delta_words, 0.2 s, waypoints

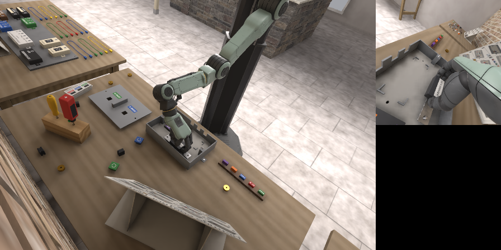R 91 794 653, -2 100 -2, 73 0 -69, 60, tips 21 16 149, 30 95 150, 8 95 150, -14 52 67. Base. Camera 835, 12 71 70, 99 -17 0

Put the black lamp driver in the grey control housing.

R down 4 close 15t503535493i499483497m499483496r500500500 B500500500
